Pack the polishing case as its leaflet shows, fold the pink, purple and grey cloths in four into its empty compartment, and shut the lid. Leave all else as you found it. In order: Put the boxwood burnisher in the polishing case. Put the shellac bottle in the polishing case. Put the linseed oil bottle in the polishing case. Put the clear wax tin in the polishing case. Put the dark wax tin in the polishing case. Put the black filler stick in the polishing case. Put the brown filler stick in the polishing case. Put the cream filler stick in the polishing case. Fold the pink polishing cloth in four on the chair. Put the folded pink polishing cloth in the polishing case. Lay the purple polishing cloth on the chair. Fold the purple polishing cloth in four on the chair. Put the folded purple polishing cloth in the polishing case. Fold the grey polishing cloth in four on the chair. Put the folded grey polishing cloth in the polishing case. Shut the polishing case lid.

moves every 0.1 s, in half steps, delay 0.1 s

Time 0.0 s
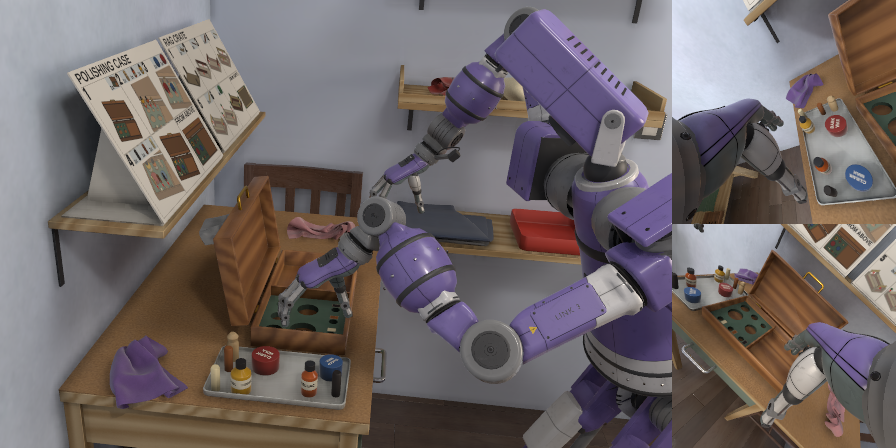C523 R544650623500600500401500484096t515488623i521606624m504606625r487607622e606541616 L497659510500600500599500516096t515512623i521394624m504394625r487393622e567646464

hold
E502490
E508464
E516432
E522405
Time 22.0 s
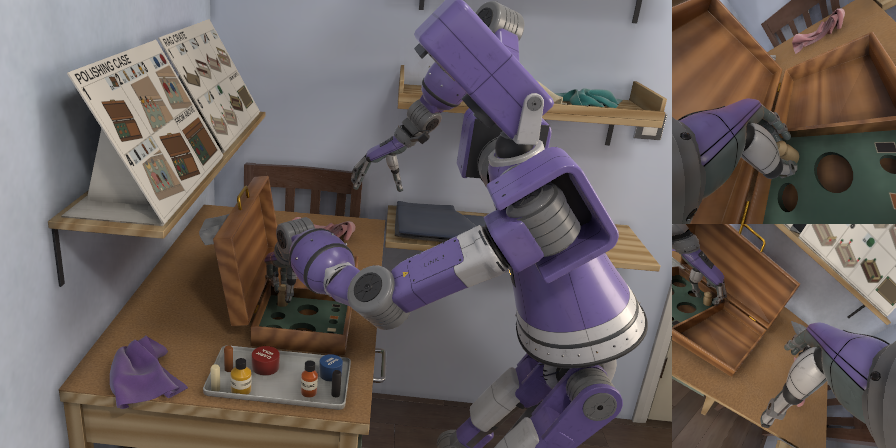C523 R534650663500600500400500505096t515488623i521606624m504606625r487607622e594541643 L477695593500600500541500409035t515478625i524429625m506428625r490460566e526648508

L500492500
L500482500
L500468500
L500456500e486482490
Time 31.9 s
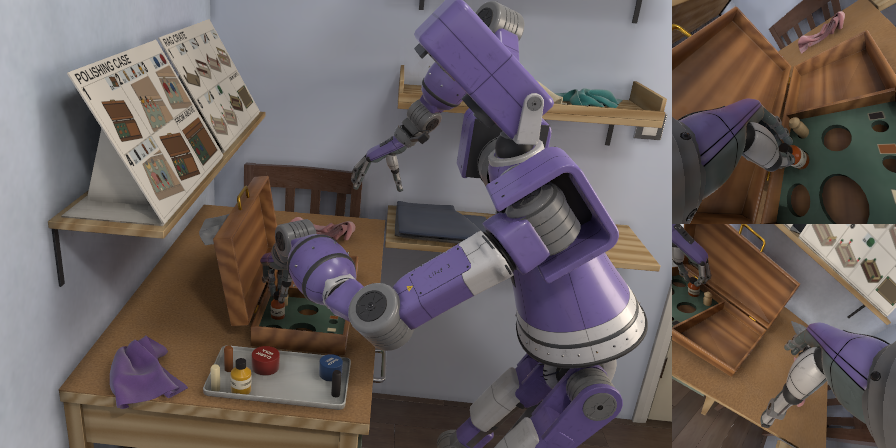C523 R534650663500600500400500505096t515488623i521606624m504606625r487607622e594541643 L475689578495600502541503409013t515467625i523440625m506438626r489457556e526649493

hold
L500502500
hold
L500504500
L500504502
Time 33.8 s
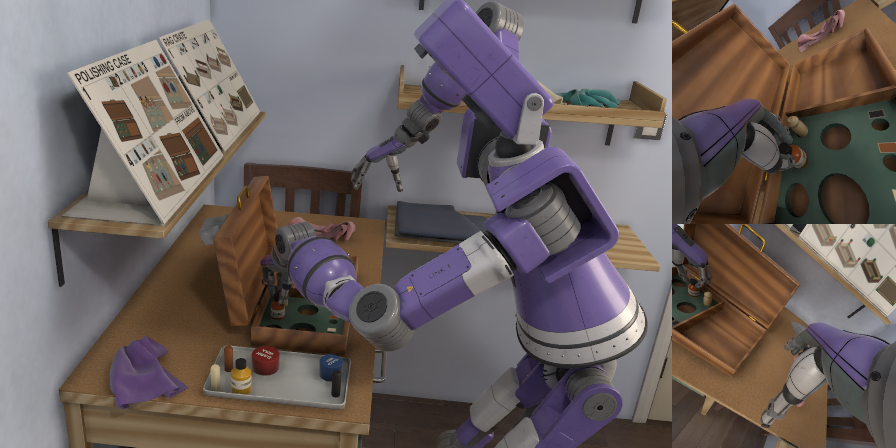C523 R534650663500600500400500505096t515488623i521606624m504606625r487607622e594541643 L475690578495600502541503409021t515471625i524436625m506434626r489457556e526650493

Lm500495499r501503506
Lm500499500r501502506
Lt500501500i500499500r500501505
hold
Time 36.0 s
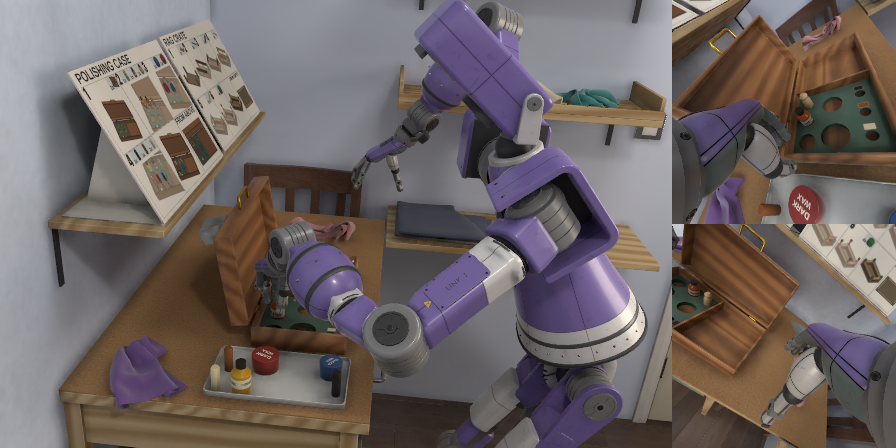C523 R534650663500600500400500505096t515488623i521606624m504606625r487607622e594541643 L474678545495600502541504409032t515477624i524429625m506430625r490460566e531644465

L473502420498500496500
L471504417
L469504417498500496500
L471506419
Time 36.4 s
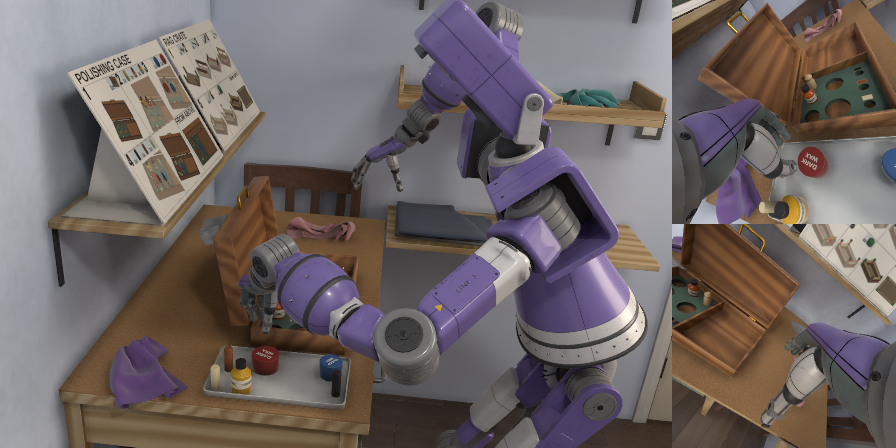C523 R534650663500600500400500505096t515488623i521606624m504606625r487607622e594541643 L468678527498600501541501409032t515477624i524429625m506430625r490460566e533641458

L473508430
L483516454500500498500
L490522476
L496528492
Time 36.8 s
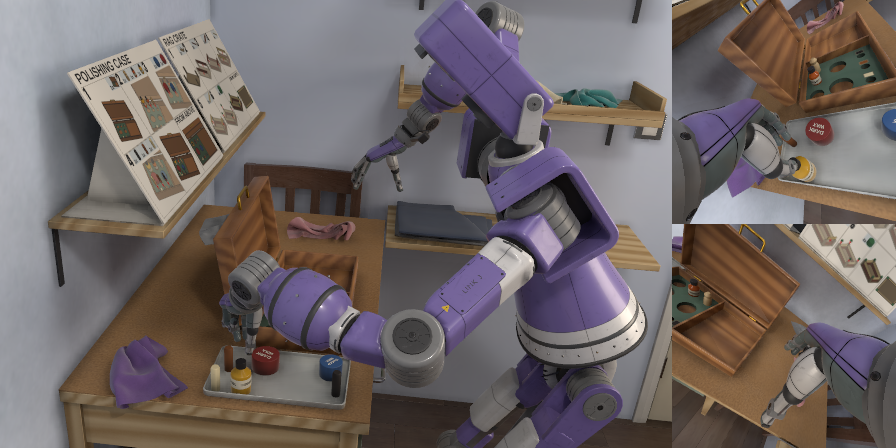C523 R534650663500600500400500505096t515488623i521606624m504606625r487607622e594541643 L463681514500600501541501409032t515477624i524429625m506430625r490460566e534640456

L500530498
L502530500
L500528500e502504502
L500522500
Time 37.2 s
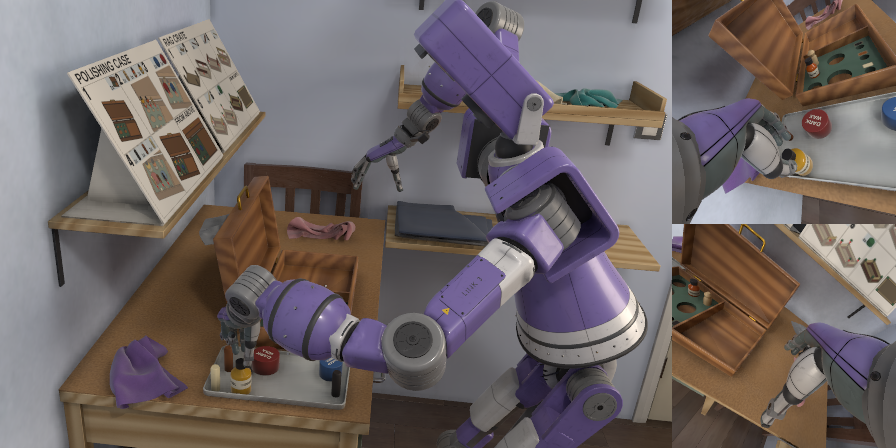C523 R534650663500600500400500505096t515488623i521606624m504606625r487607622e594541643 L463687514500600501541500409032t515477624i524429625m506430625r490460566e535642456

L500514500
hold
hold
L500500500
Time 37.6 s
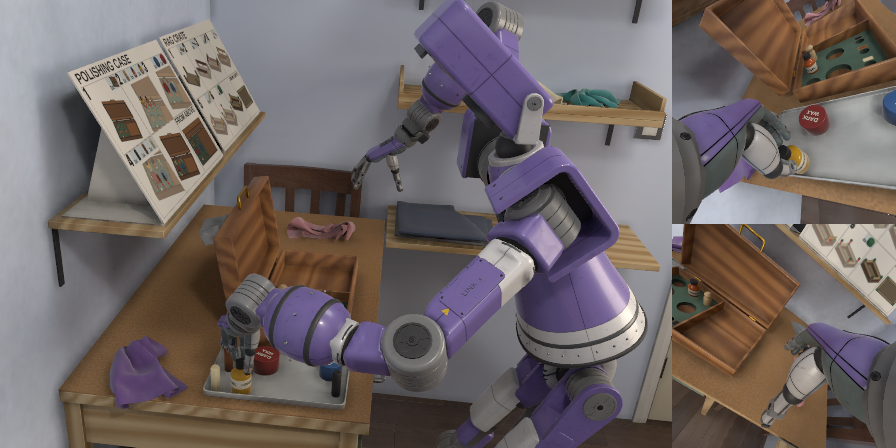C523 R534650663500600500400500505096t515488623i521606624m504606625r487607622e594541643 L463690514500600500541500409032t515477624i524429625m506430625r490460566e535643457

hold
Lt500497500i500503500m500503500
Lt500495500i500505500m500505500
Lt500495500i500505500m500505500
Lt500496500i500505500m500505500
Lt500496500i500505500m500505500
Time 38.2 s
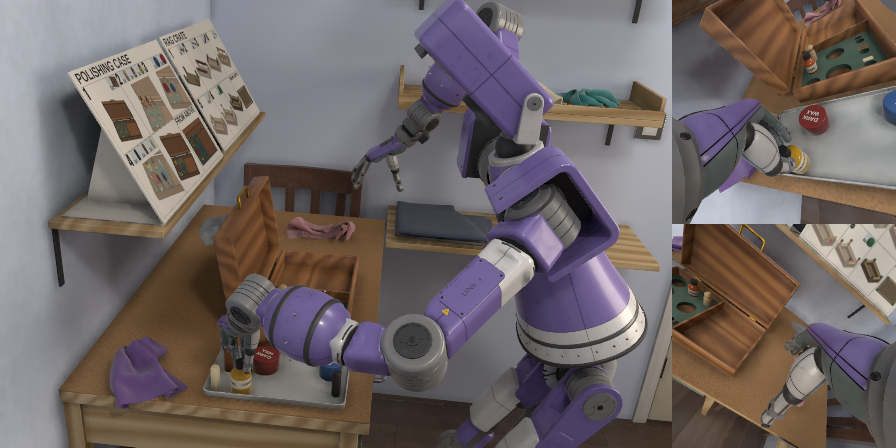C523 R534650663500600500400500505096t515488623i521606624m504606625r487607622e594541643 L463690514500600500541500409021t515472624i524435625m506436626r490460566e535643457

Lt500496500i500505500m500505500
Lt500496500i500505500m500506500
Lt500501500i500505500m500500499
Li500506500m500500499
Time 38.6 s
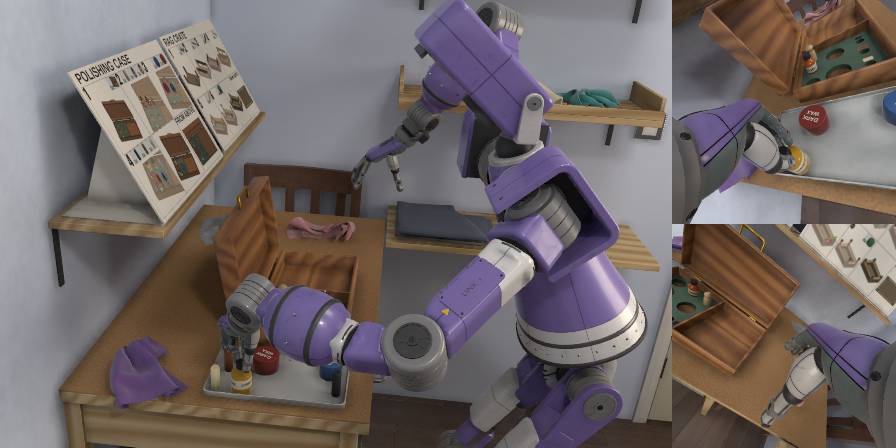C523 R534650663500600500400500505096t515488623i521606624m504606625r487607622e594541643 L463690514500600500541500409015t515470625i524441626m506439626r490460566e535643457

Li500506500
Li500506500
Lt500495499i500501499m500502499
Lt500491498i499502498m500504498r500499498
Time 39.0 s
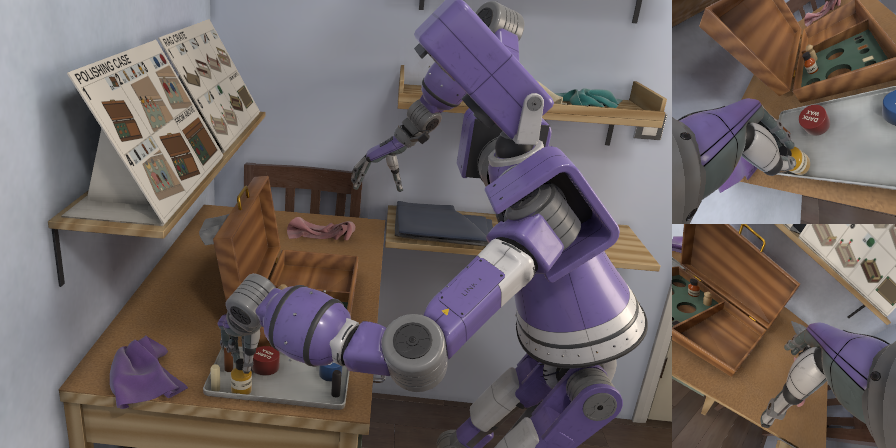C523 R534650663500600500400500505096t515488623i521606624m504606625r487607622e594541643 L463690514500600500541500409013t515471625i524447626m506438625r490460566e535643457

Lt500493499i499501499m500503499r500500497
Lt500494499i499502499m500504499r500500497
Lr500500497
Lt500493498i499503499m500505498r500500497
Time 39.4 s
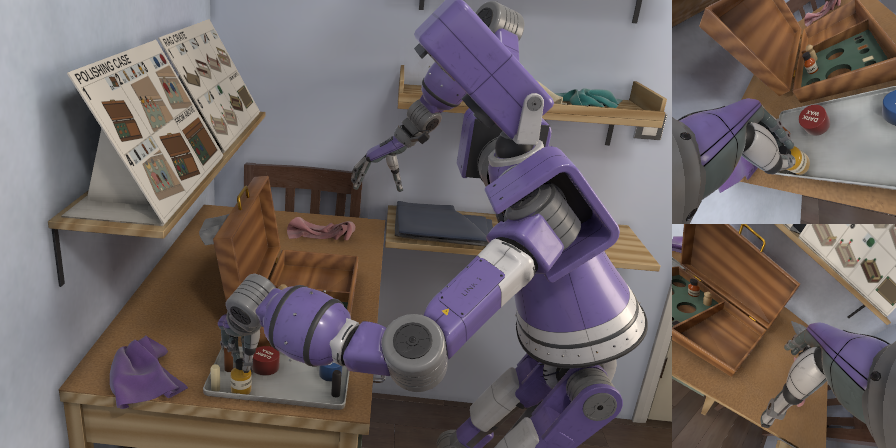C523 R534650663500600500400500505096t515488623i521606624m504606625r487607622e594541643 L463690514500600500541500409011t515469625i523447625m506438625r490460562e535643457

Lt500492498m500505498r500500497
Lr500499497
Li500503499m500506498
L500494500r500499498
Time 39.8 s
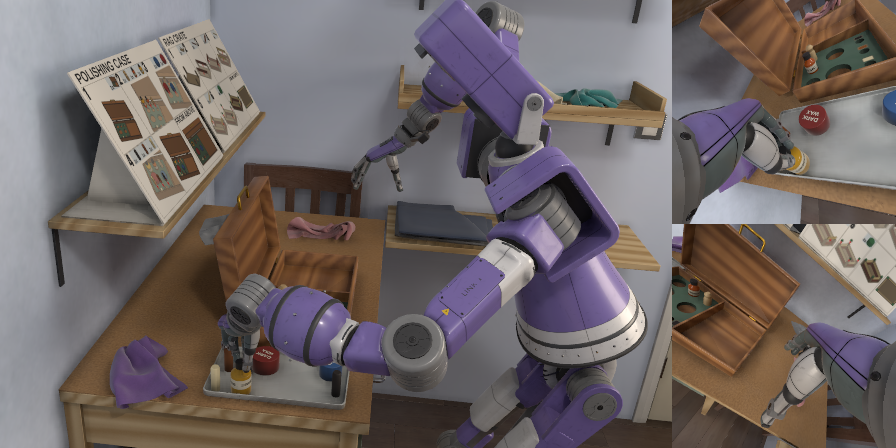C523 R534650663500600500400500505096t515488623i521606624m504606625r487607622e594541643 L463690514500600500541500409011t515469624i523447625m506438625r490459558e535643457

L500486500t500492498r500499499
L500472500t500491498r500499499
L500460500r500499499
L500454500m499507497r500499499
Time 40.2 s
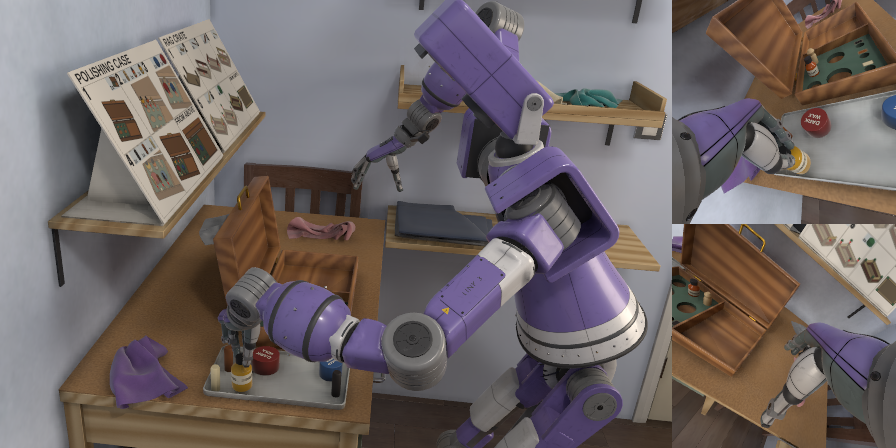C523 R534650663500600500400500505096t515488623i521606624m504606625r487607622e594541643 L463684514500600500541500409010t515468625i524448625m507438626r490458557e535641456

L500456502t500490497i499503499
L500456506
L504464512
L513476532
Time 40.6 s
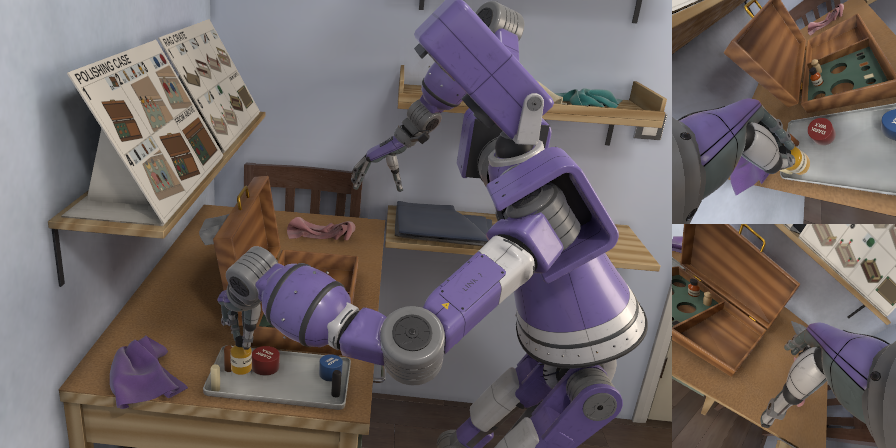C523 R534650663500600500400500505096t515488623i521606624m504606625r487607622e594541643 L463675515500600500541500409010t515468624i523448625m506438626r490457556e533638455

L521486552
L527494564
L527498568
L525500568
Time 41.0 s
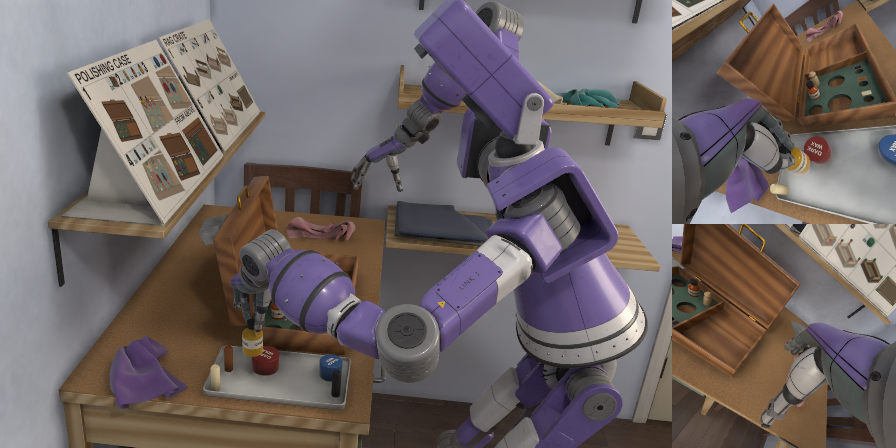C523 R534650663500600500400500505096t515488623i521606624m504606625r487607622e594541643 L469674528500600500541500409010t515468624i523448625m506438626r490457556e532639458

L523500568
L519500570e481504530
L515500572500500502500
L509500572502500504500
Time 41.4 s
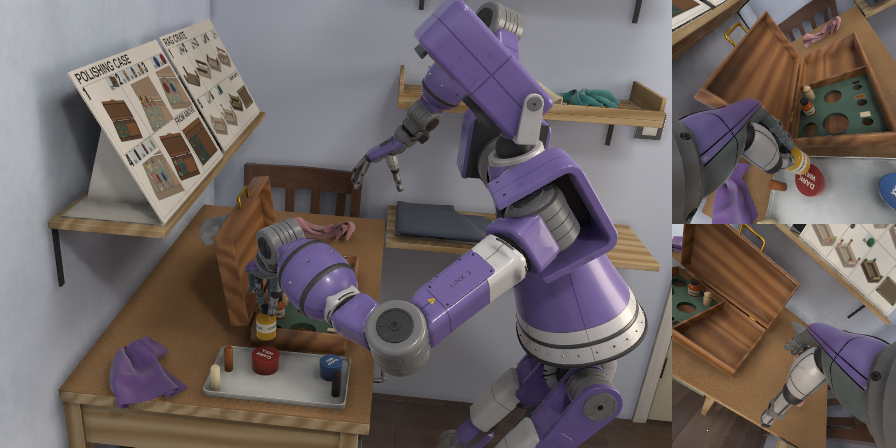C523 R534650663500600500400500505096t515488623i521606624m504606625r487607622e593541643 L473674543499600500541500409010t515468624i523448625m506438626r490457556e528641465

L505498572502500504500
L501500572502500504500
L499502570502500504500
L499512550502500504500i500501499
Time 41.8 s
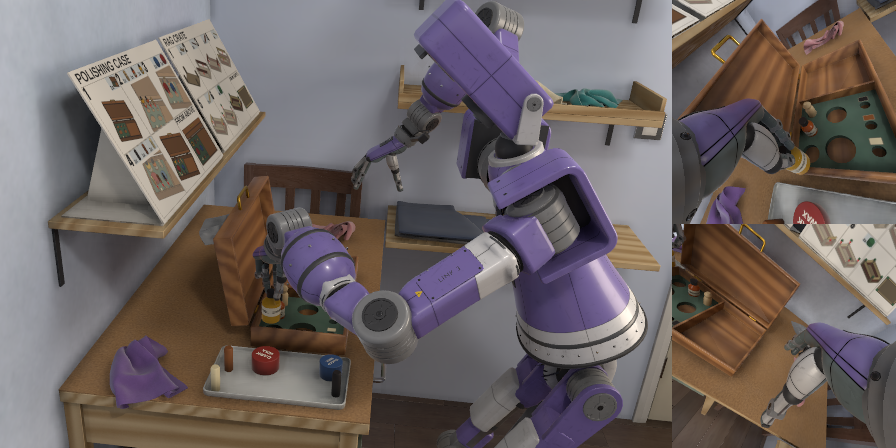C523 R534650663500600500400500505096t515488623i521606624m504606625r487607622e593541643 L474674559497600501541503409010t515468624i523448625m506438626r490457556e525643476

L499518530
L500526512
L500528504
L500530500
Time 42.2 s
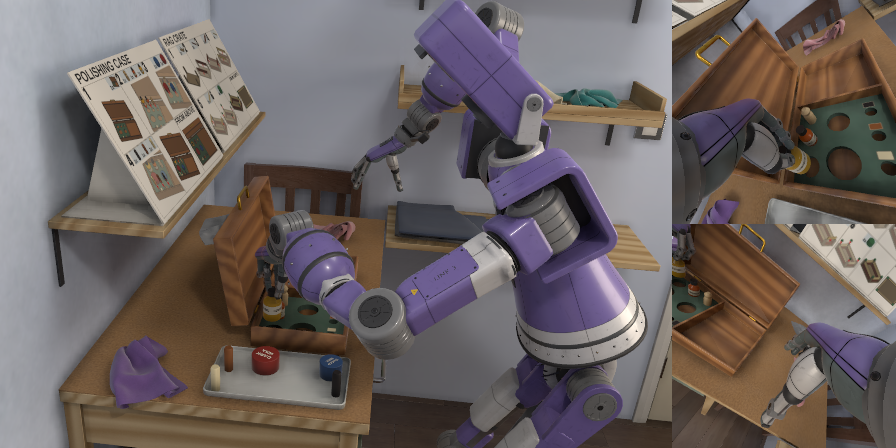C523 R534650663500600500400500505096t515488623i521606624m504606625r487607622e593541643 L474679563496600502541504409010t515468624i524448624m506438626r490457556e525645479

L500528500
L502520500
L500512500t499491497i499501500m500508496
L500506500
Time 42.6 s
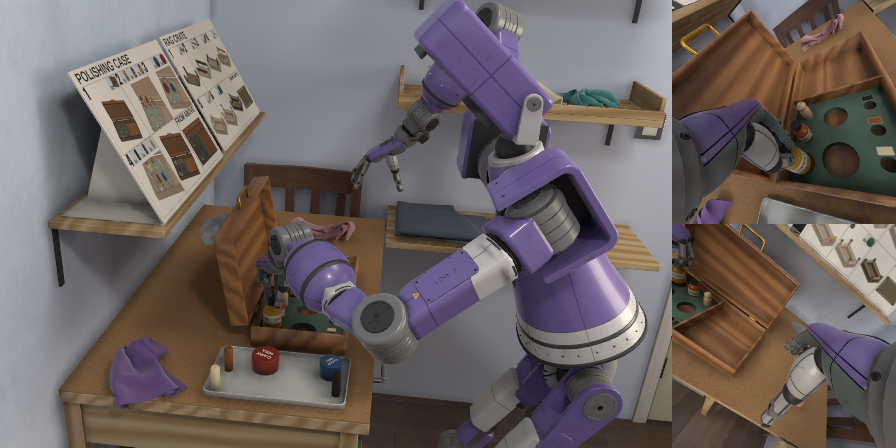C523 R534650663500600500400500505096t515488623i521606624m504606625r487607622e593541643 L474684563496600502541504409010t515468624i524447625m506438625r490457556e526647480

L500502500
hold
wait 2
L500500500
L500500502498500496500
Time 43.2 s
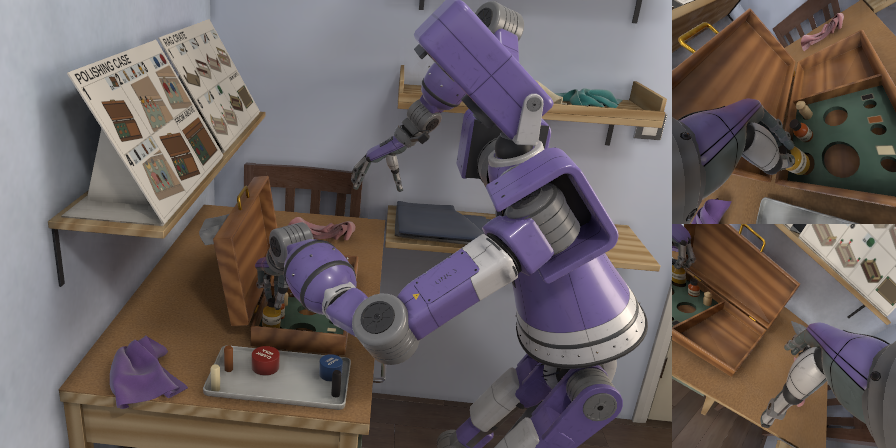C523 R534650663500600500400500505096t515488623i521606624m504606625r487607622e593541643 L474684563496600502541504409010t515468624i523447625m506439625r490457556e526647480

L500502502498500494500
L502500504500500494500
L502502504500500496500
L500504502
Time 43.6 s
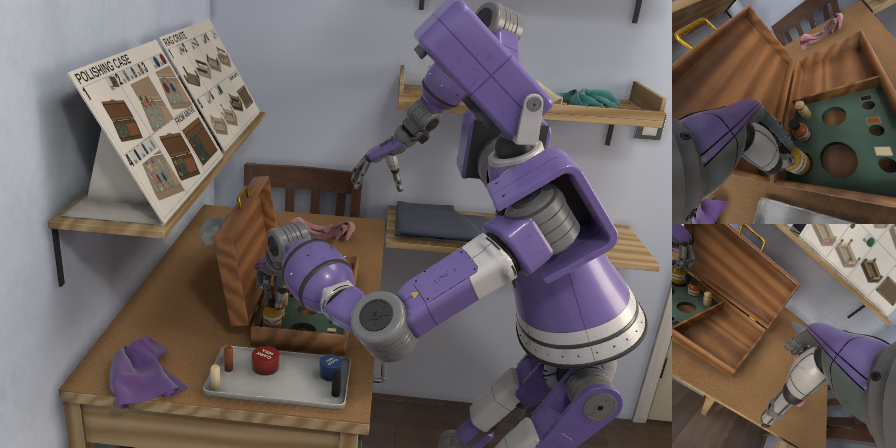C523 R534650663500600500400500505096t515488623i521606624m504606625r487607622e593541643 L474684564499600501541502409010t515468624i523447625m506439625r490457556e526647481

L500508500
L500510500
L500510500
L500510500
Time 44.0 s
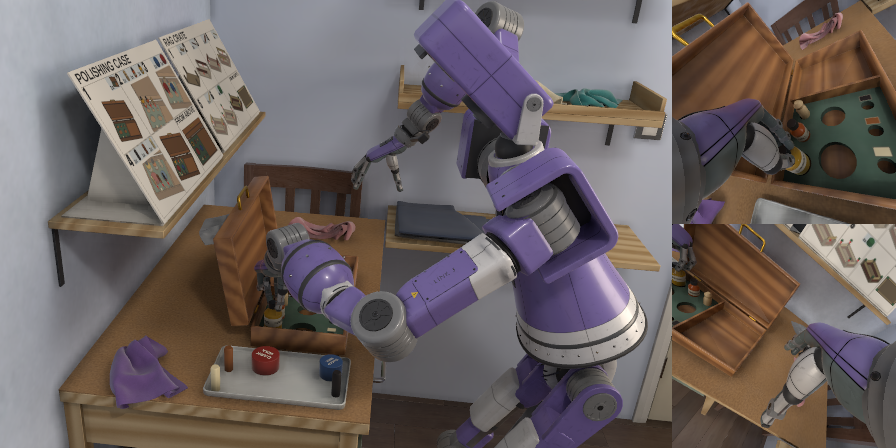C523 R534650663500600500400500505096t515488623i521606624m504606625r487607622e593541643 L474686564500600501541501409010t515468624i523447625m506439625r490457556e526647482

L500510500
L500510500
L500510500
Lt498490498
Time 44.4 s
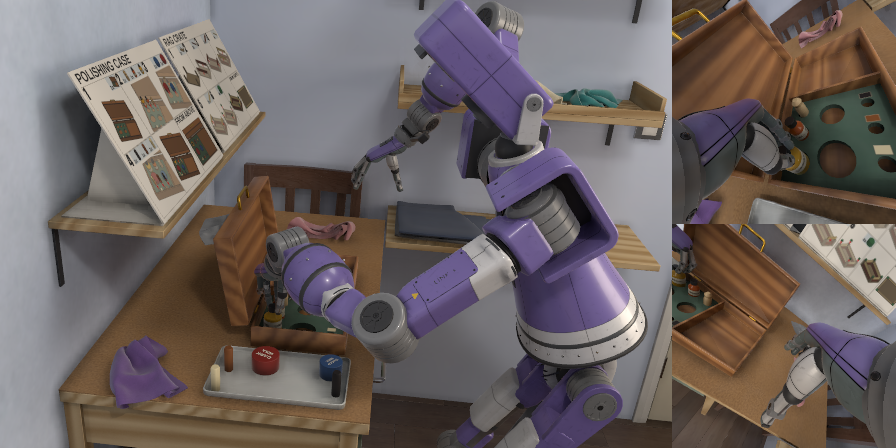C523 R534650663500600500400500505096t515488623i521606624m504606625r487607622e593541643 L474688564500600501541501409010t515468624i523447625m506439625r490457556e527648482

L500504500
hold
hold
hold
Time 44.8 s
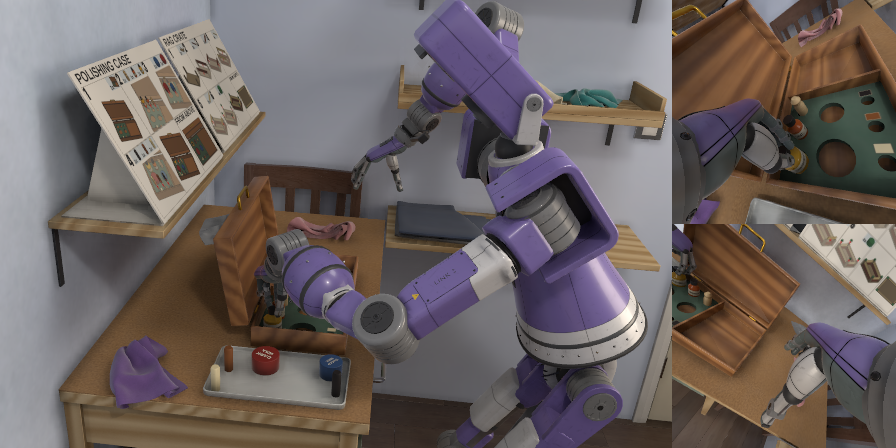C523 R534650663500600500400500505096t515488623i521606624m504606625r487607622e593541643 L474689564500600501541501409010t514468625i523448625m506438625r490457556e527648482

Lt499495499m500505499
Lt500501500i500501500m500501500
Li500499500m500499500
Lt500501500i500498500m500498499
Lt500502500i500497500
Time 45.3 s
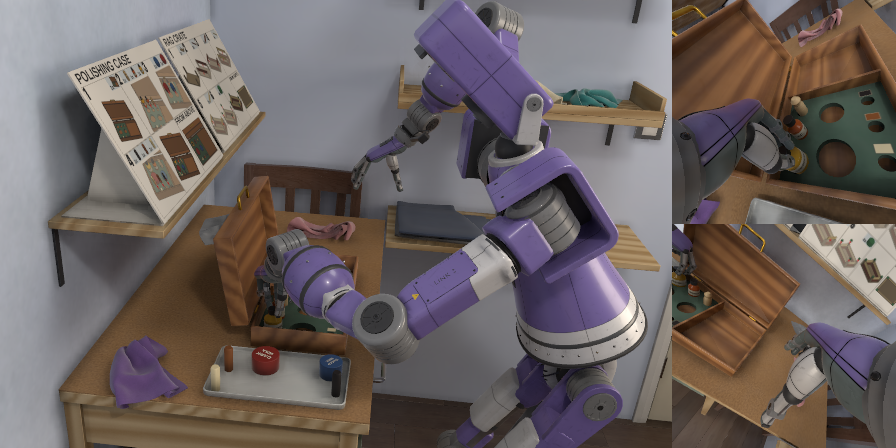C523 R534650663500600500400500505096t515488623i521606624m504606625r487607622e593541643 L474689564500600501541501409013t514470625i523447625m506437626r490457556e527648482

Lt500503500i500496500m500497500
Lt500507499i500486500m500492500r500501504
Lt501507499i500485500m500491500r500502506
Lm500494500r500502507
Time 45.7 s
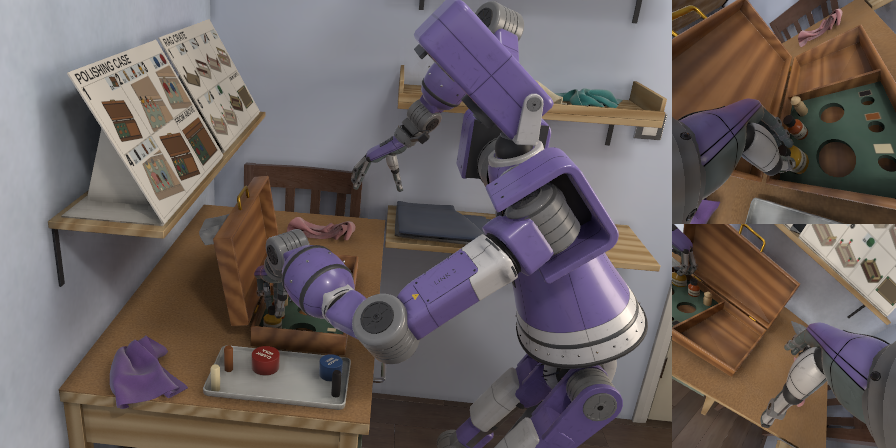C523 R534650663500600500400500505096t515488623i521606624m504606625r487607622e593541643 L474689564500600501541501409025t514475624i523437625m506431625r490458558e527648482

Li500495500m500499500r500501505
Lr500501503
Lr500500502
Lm500501500
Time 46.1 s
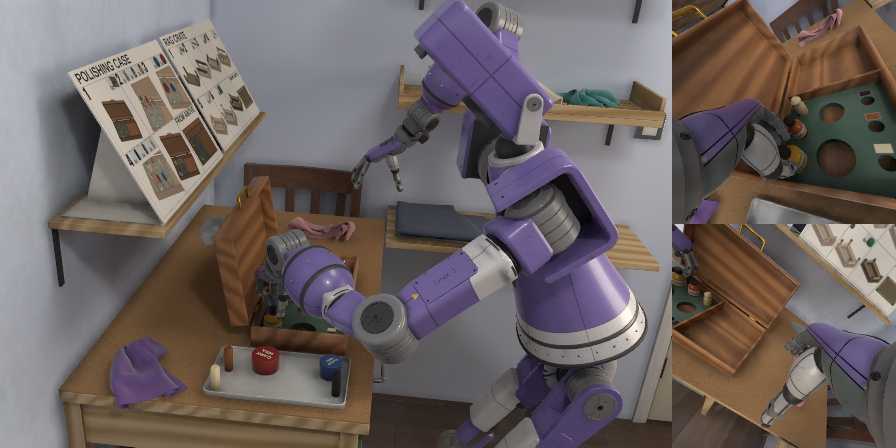C523 R534650663500600500400500505096t515488623i521606624m504606625r487607622e593541643 L474689564500600501541501409034t515478624i523429625m506429625r490460566e527648482

Lt500499500r500500501
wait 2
L500492500
L500484500
L502470498
L508464492500498498500t500503500i500496500m500497500
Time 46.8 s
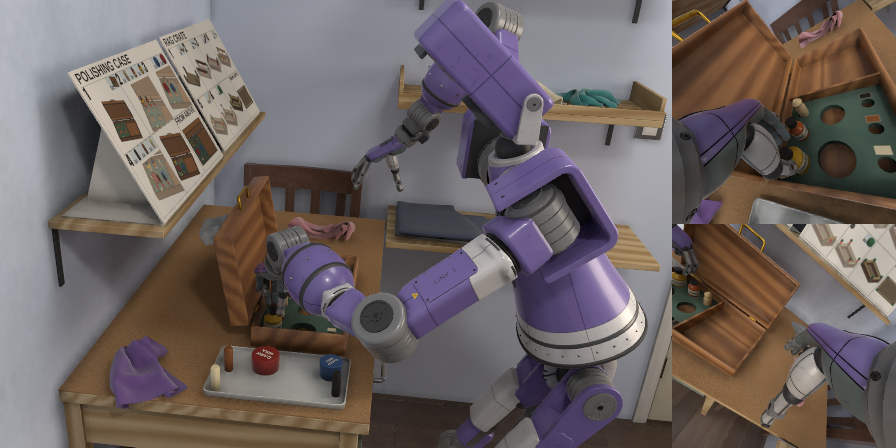C523 R534650663500600500400500505096t515488623i521606624m504606625r487607622e593541643 L474686564500600501541501409033t515477624i523429625m506429625r490460566e526647481

L522470474500490498500
L539484459500480500500t500504500m500497500
L551494449500476500500t500504500i500496500m500496500
L555498445500476500500
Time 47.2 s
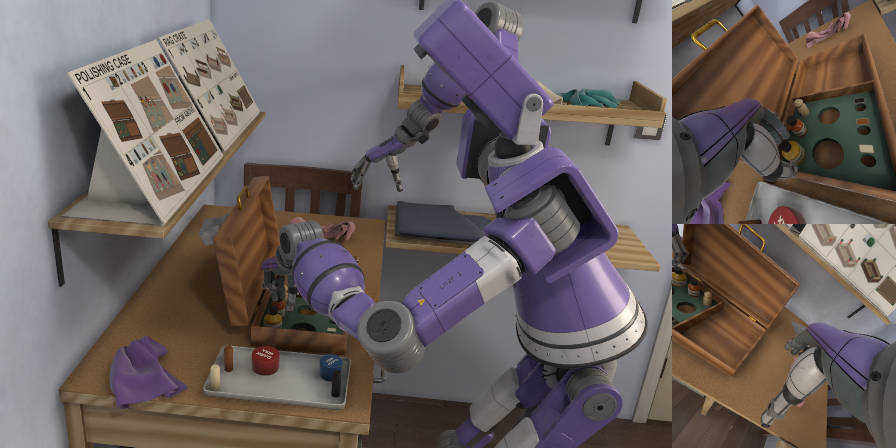C523 R534650663500600500400500505096t515488623i521606624m504606625r487607622e593541643 L482681556500600501552501415042t515481624i523425625m506425625r490460566e531649471

L557500441498474500500t500505500i500495500m500495500
L557502441498474498500t500503500i500498500m500498500e545502439
L555502443498474498500t500506500i500495500m500495500
L555502443498476498500t500503500i500498500m500498500
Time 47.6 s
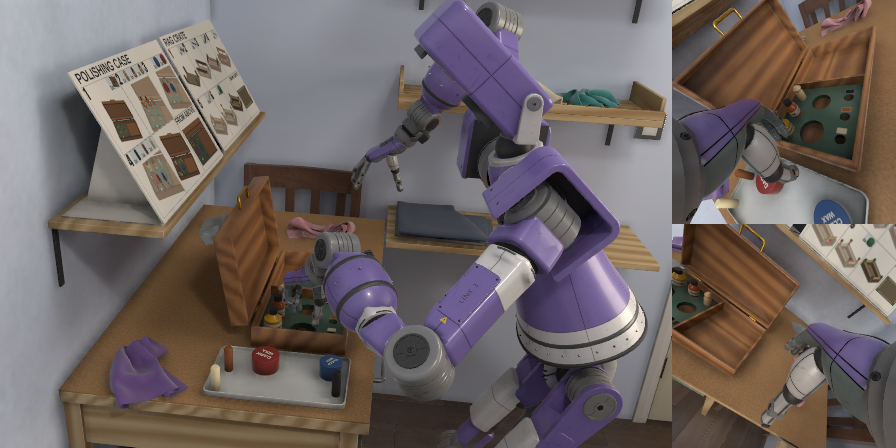C523 R534650663500600500400500505096t515488623i521606624m504606625r487607622e594541643 L494681542499600501568501427051t515486624i523420625m506420625r490460566e541650458

L555502443500476498500t500506500i500494500m500494500
L551502447500476500500t500502500i500498500m500498500
L541510461498482500500t500505500i500495500m500495500
L524520474498488498500
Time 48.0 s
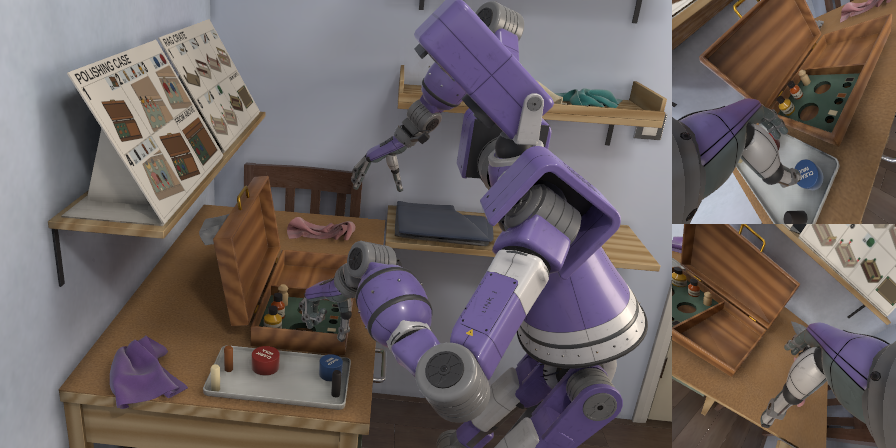C523 R534650663500600500400500505096t515488623i521606624m504606625r487607622e594541643 L505682531499600500579501439060t515491624i523416625m506415625r490460566e551650447

L512528486
L504530496
L500532500500500500500
L500532500
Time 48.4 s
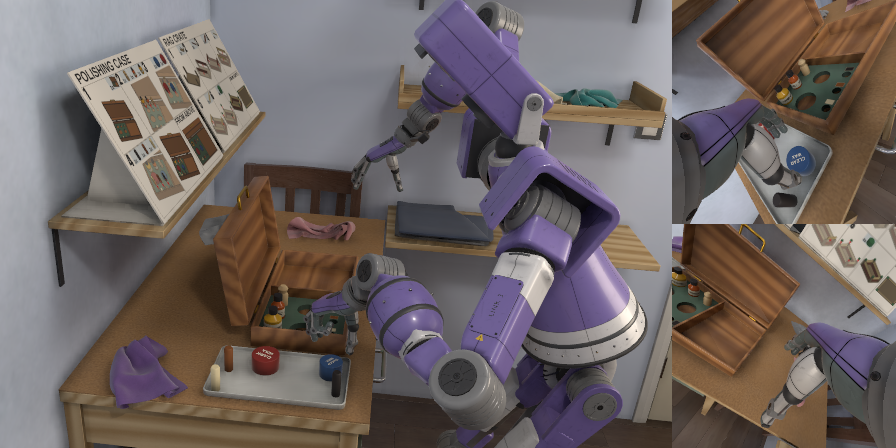C523 R534650663500600500400500505096t515488623i521606624m504606625r487607622e594541643 L506688529500600500581500442066t515494624i523413625m506413625r490460566e555651446

L500532500
L500534500
L500534500
L500530500
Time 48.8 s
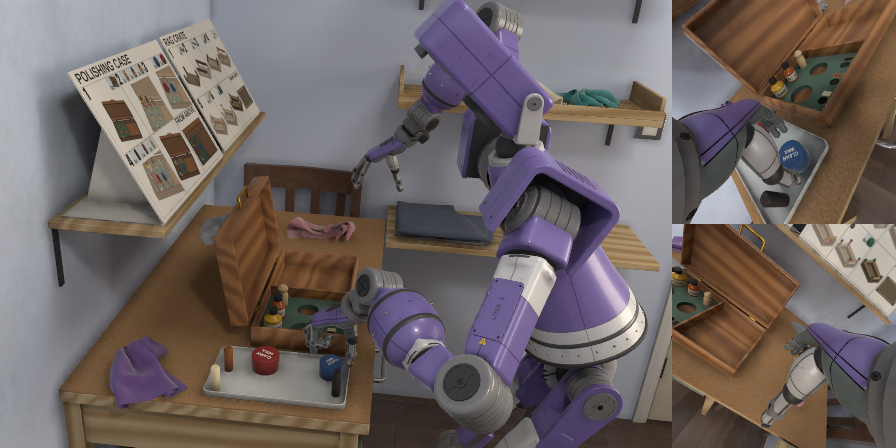C523 R534650663500600500400500505096t515488623i521606624m504606625r487607622e594541643 L506696529500600500581500441066t515494624i523413625m506413625r490460566e558653447

L500522500
L500512500
L500506500
hold
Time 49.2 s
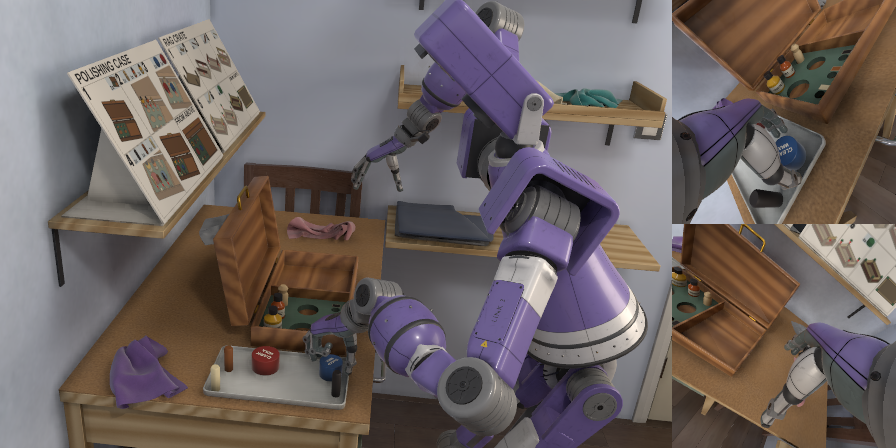C523 R534650663500600500400500505096t515488623i521606624m504606625r487607622e594541643 L506699529500600500581500441066t515494624i523413625m506413625r490460566e559654447

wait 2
Lt500493500i500506500m500505500
hold
Lt500493500i500506500m500505500
Lt500495500i500505500m500505500
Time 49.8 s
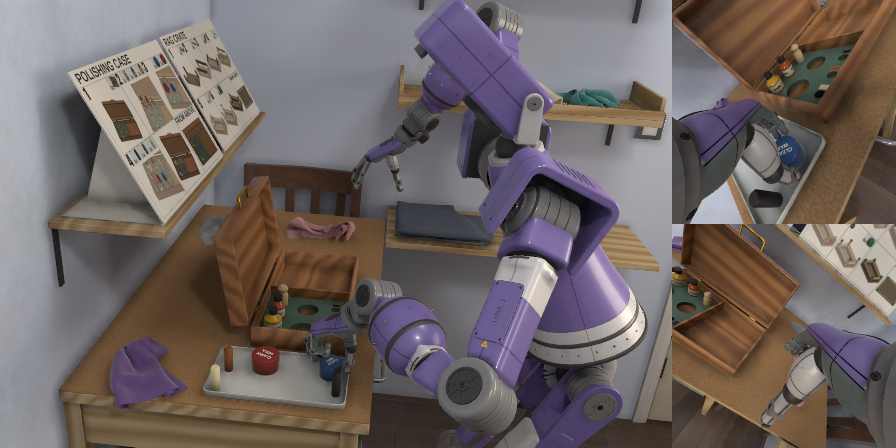C523 R534650663500600500400500505096t515488623i521606624m504606625r487607622e594541643 L506699529500600500581500441054t515487624i523419625m506418625r490460566e559654447

Lt500496500i500505500m500505500
Lt500496500i500504500m500505500
Lt500497500i500504500m500505500
Lt500496500i500504500m500505500
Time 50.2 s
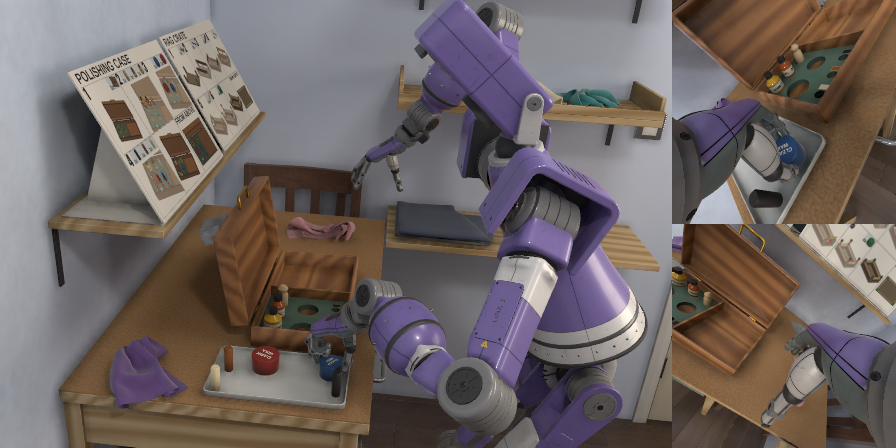C523 R534650663500600500400500505096t515488623i521606624m504606625r487607622e594541643 L506699529500600500581500441044t515483624i523425625m506424625r490460566e559654447

Lt500501500i500504500m500499500
Lt500498500i500500501m500501499
Lt501492499i500501500m500504499r500500498
Lt501487498i500504499m500506498r500500497
Lt501487498i500505499m500506499r500500497
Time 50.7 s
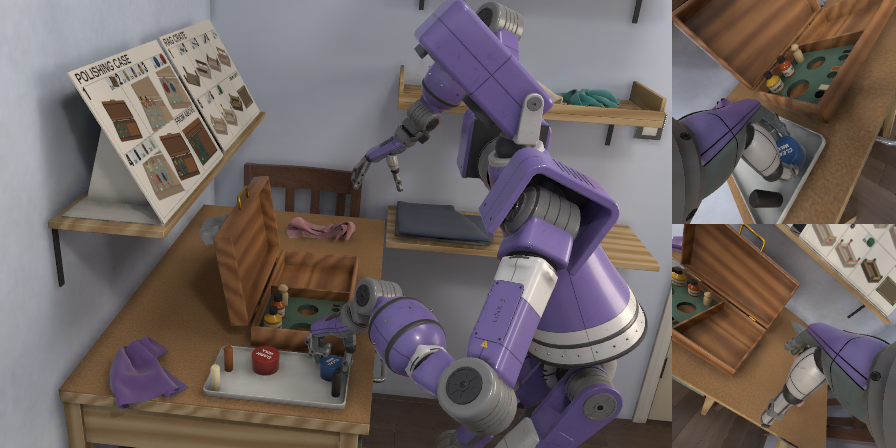C523 R534650663500600500400500505096t515488623i521606624m504606625r487607622e594541643 L506699529500600500581500441042t515482624i524425626m506424625r490460565e559654447

Lt501487498i499507499m500507499r500500497
Lr500500497
Lr500500497
Lr500500497
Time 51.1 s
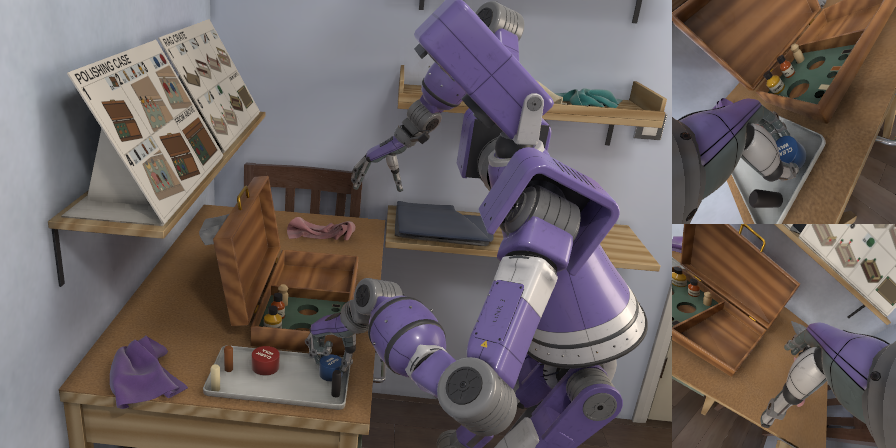C523 R534650663500600500400500505096t515488623i521606624m504606625r487607622e594541643 L506699529500600500581500441041t515482624i523426625m506425625r490460561e559654447

L500496500
L500490500r500499497
L500478500
L500466500
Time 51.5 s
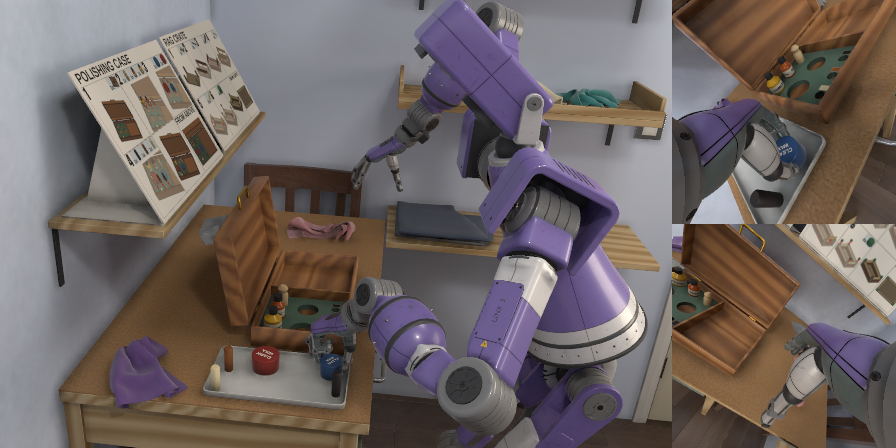C523 R534650663500600500400500505096t515488623i521606624m504606625r487607622e594541643 L506697529500600500581500441041t515482624i523426625m506425625r490459557e558654447

L500456500m500507498r500499499
L500454500
L498456508500502500500e476486502
L494464518500504500500
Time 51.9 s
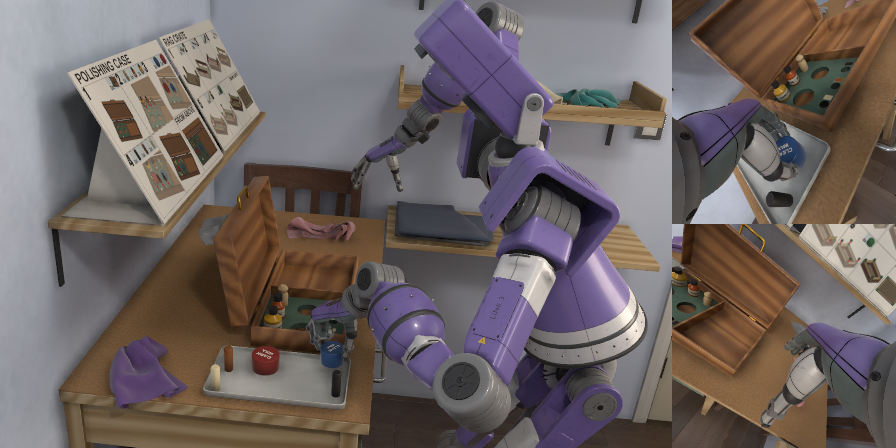C523 R534650663500600500400500505096t515488623i521606624m504606625r487607622e594541643 L506688530500600500581500441041t515482624i523426625m506425625r490458556e554651447

L489476536500508500500
L485488558500512500500
L483496572500516500500
L481500572500516500500
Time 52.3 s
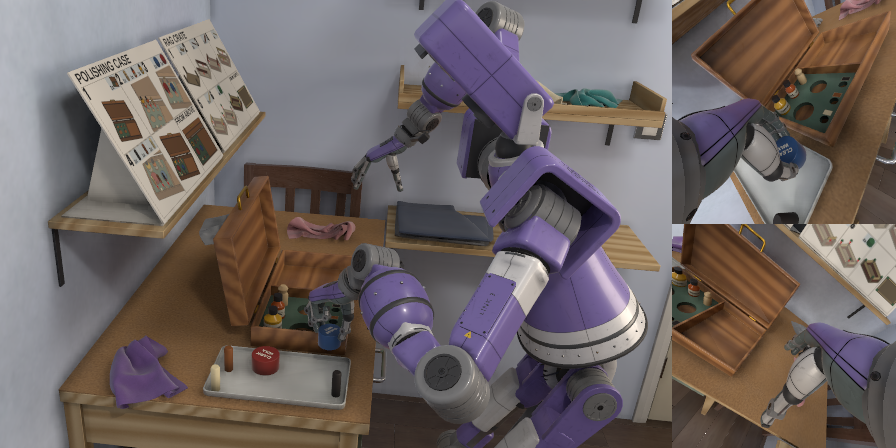C523 R534650663500600500400500505096t515488623i521606624m504606625r487607622e594541643 L504684539500600500577500436041t515482624i523426625m506425625r490458556e546654456

L481500574500516500500
L481498574500516500500
L481498574500516500500
L481500574500516502500
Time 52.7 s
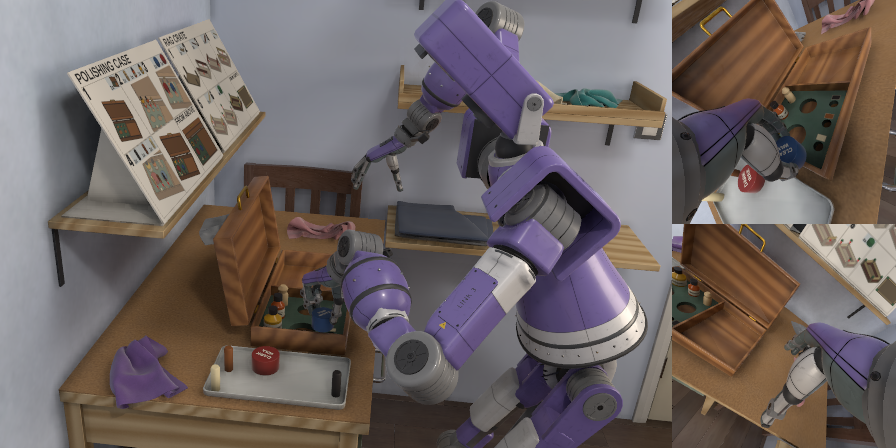C523 R534650663500600500400500505096t515488623i521606624m504606625r487607622e594541643 L500684555500600500568499427041t515482624i523426625m506425625r490458556e537655470

L481500576502518502500
L481498574502516500500
L481498574500516500500
L481500574500516500500e471484561
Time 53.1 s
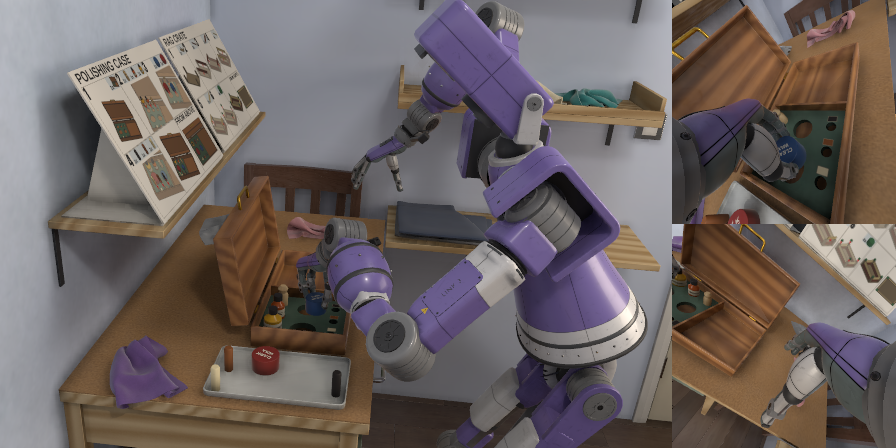C523 R534650663500600500400500505096t515488623i521606624m504606625r487607622e594541643 L496684572500600500558500419041t515482624i523426625m506425625r490458556e531654485

L483502566502514500500
L485510554502512502500
L489518536502508502500
L496524518
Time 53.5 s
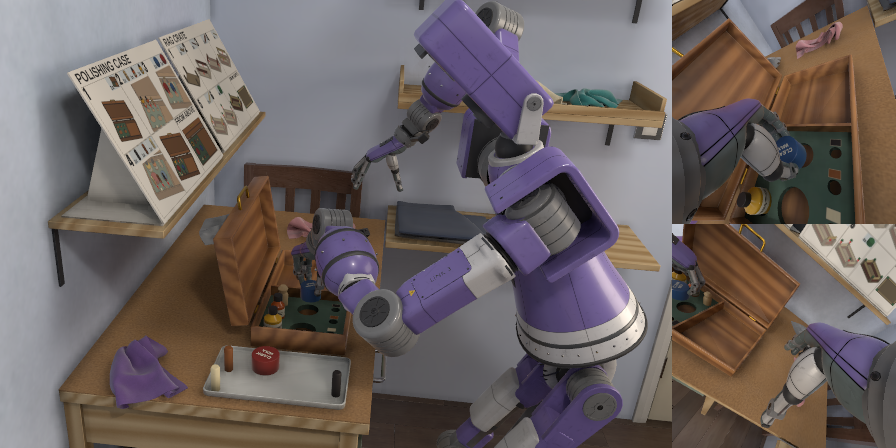C523 R534650663500600500400500505096t515488623i521606624m504606625r487607622e594541643 L492685585500600500550500413041t515482624i523426625m506425625r490458556e528652495

L500528504t500487498r500499500
L500528500500500500500
L500524500
L500518500
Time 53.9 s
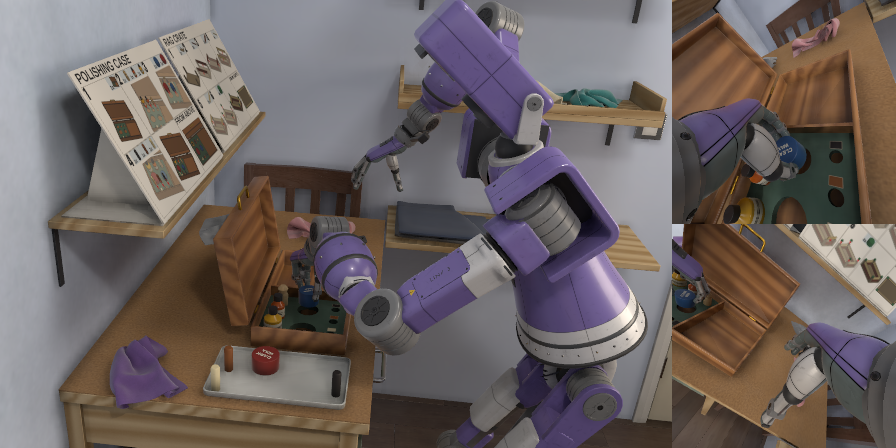C523 R534650663500600500400500505096t515488623i521606624m504606625r487607622e594541643 L492691586500600500549500413041t515482624i523426625m506425625r490457556e529654496

L500510500
hold
hold
L500500500
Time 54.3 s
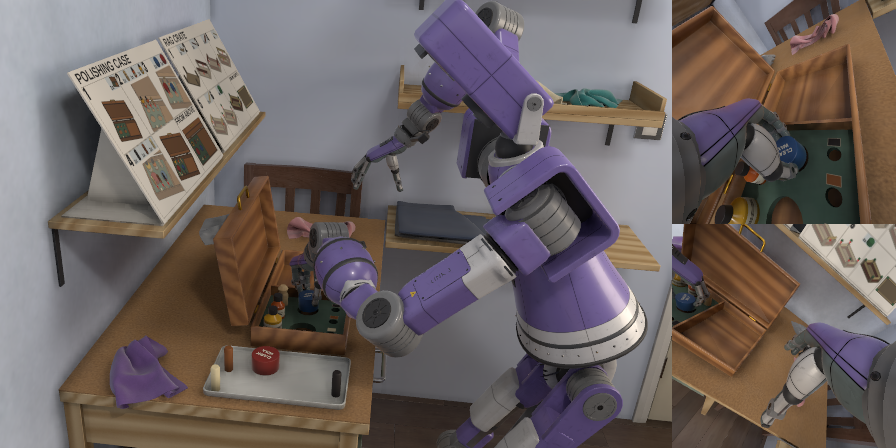C523 R534650663500600500400500505096t515488623i521606624m504606625r487607622e594541643 L492693587500600500549500413041t515482624i523426625m506425625r490457556e530655496

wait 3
L498500500
L498502500
hold
L500502500
L500504500
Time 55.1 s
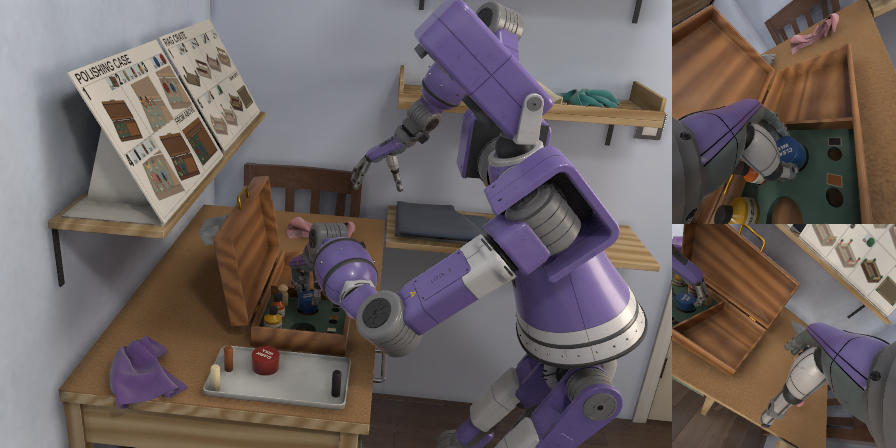C523 R534650663500600500400500505096t515488623i521606624m504606625r487607622e594541643 L492694586500600500549500413041t515482624i523426625m506425625r490457556e530655496

L500508500
L500510500
L500510500
L500510500
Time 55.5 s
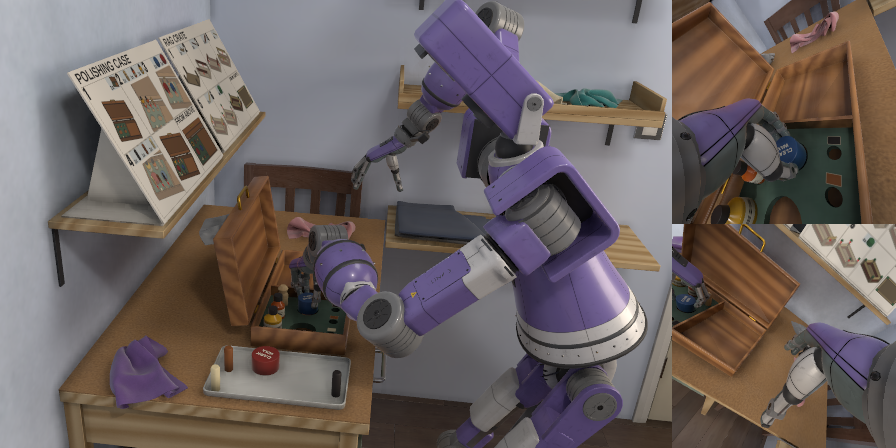C523 R534650663500600500400500505096t515488623i521606624m504606625r487607622e594541643 L492695586500600500549500413041t515482624i523426625m506425625r490457556e530655496

L500510500
L500510500
L500508500
L500508500
